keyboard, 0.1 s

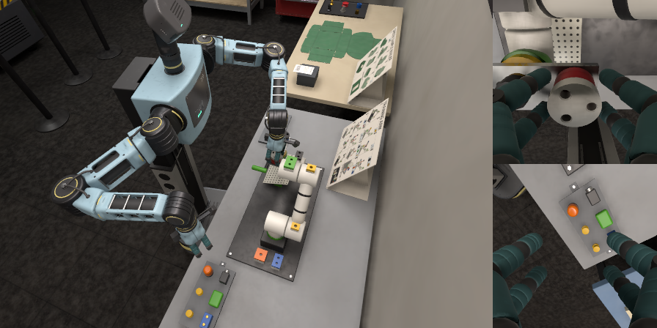R -202 821 324, 0 100 0, 61 0 -79, 58, tips 18 -37 131, 19 37 131, -19 37 131, -19 -37 131. L 70 922 729, 0 100 0, -38 0 -92, 43, tips 19 30 131, 19 -29 131, -19 -30 131, -19 29 131. Base. Camera 1896, -5 80 60, 100 6 0

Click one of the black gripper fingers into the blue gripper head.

L> d1 r5
